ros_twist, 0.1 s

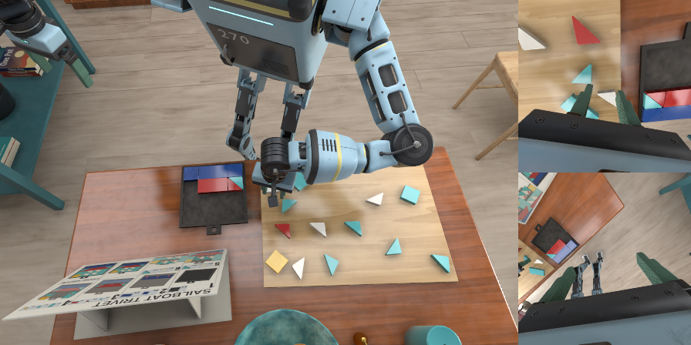R 461 -294 408, 0 0 -100, 0 -100 0, 110. L 410 202 79, 1 0 -100, 13 -99 0, 42. Camera 748 328 918, -40 -20 -89, -41 91 -2

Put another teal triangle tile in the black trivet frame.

right_twist: {linear: {x: 0.000, y: 0.000, z: 0.000}, angular: {x: 0.00, y: 0.00, z: 0.00}}
right_gripper: {position: 0.110}
left_twist: {linear: {x: -0.013, y: 0.075, z: -0.012}, angular: {x: 0.01, y: -0.01, z: -0.67}}
left_gripper: {position: 0.042}
